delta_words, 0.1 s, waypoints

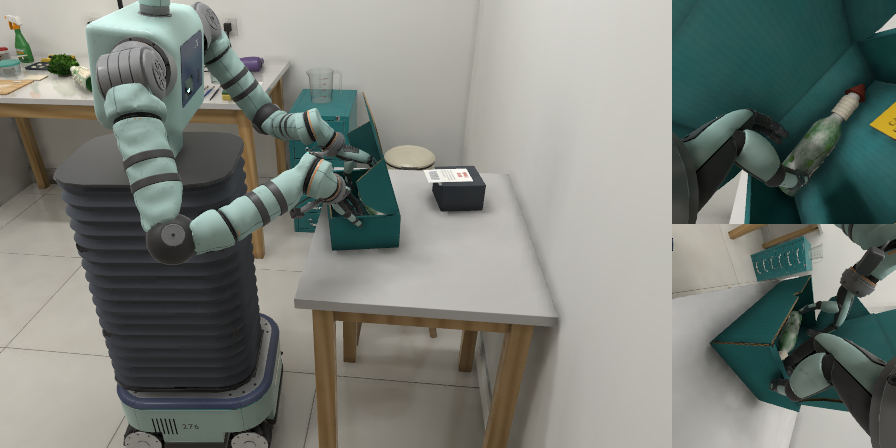R 41 606 1033, 55 83 -5, 9 0 100, 5, tips 11 29 104, 15 46 105, 4 48 105. L 64 606 1214, 21 98 -2, -98 21 -4, 52, tips 12 -7 105, 18 -72 106, 3 -72 105. Base. Camera 1420, -1 51 86, 100 1 0

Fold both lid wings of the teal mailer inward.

R left 1 down 3 tipaway 0 close 5t508522491i501485494m500494497 L right 4 down 2 away 19 ccw 9 tipright 1 close 1t500500500i500501500m500500500 B500500500
